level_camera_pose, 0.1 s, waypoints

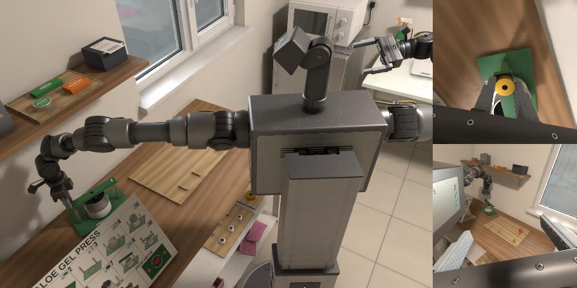R 472 599 1089, -99 15 -2, -8 -38 92, 110. L -656 1011 835, 0 100 0, -29 0 96, 29. Base. Camera 1156, -5 66 75, 100 7 0
R618650522401515498492462592110 L336753459500600500471500596029 B500500500

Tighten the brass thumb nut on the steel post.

L336753459500600500544500590020
